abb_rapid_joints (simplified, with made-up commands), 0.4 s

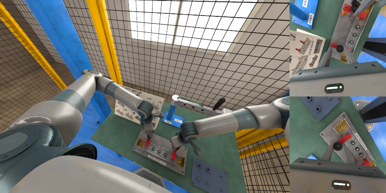R joints 85 20 -128 126 59 -62 -108, 386 -89 967, 0 0 -100, -68 73 0, 37. L joints 72 37 -106 130 58 -71 37, 400 102 1005, 2 -16 -99, -88 -46 6, 50. Torso joints 939. Base. Camera 129 31 1668, 63 26 -73, 39 -92 0
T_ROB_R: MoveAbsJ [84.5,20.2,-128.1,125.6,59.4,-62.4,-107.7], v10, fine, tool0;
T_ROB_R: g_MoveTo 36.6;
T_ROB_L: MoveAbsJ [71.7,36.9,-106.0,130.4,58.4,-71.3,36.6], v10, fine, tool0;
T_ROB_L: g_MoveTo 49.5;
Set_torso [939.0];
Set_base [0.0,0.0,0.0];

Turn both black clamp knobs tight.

T_ROB_R: MoveAbsJ [84.2,20.1,-128.1,125.4,59.2,-62.2,-107.7], v10, fine, tool0;
T_ROB_R: g_MoveTo 27.0;
T_ROB_L: MoveAbsJ [69.5,36.6,-99.7,125.9,62.6,-77.3,66.0], v80, fine, tool0;
T_ROB_L: g_MoveTo 49.6;
